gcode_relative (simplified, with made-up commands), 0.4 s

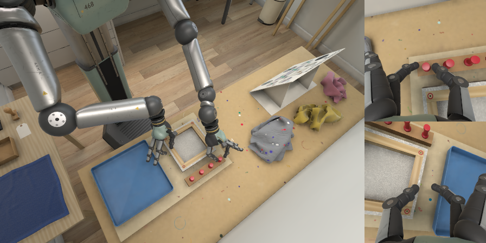R 558 -143 904, 52 -21 -83, 0 -97 25, 25, tips 0 -22 145, 23 103 129, 0 21 147, -23 103 129. L 765 -4 889, 64 -19 -75, -44 -89 -14, 26, tips 0 23 145, 23 -98 133, 0 -21 147, -23 -98 133. Camera 759 -347 1751, -26 38 -89, 76 65 5

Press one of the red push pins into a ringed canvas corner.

T1 G91 G1 X0.4 Y0.9 Z-10.7 A0.0 B0.0 C0.0 S25.5
T2 G91 G1 X0.3 Y-0.2 Z-18.2 A0.0 B0.0 C0.0 S13.4
T2 M100 (thumb) 0.0 -6.8 -0.2
T2 M100 (index) 0.0 0.0 1.0
T2 M100 (middle) 0.0 7.1 0.1
T2 M100 (ring) 0.0 0.0 1.0
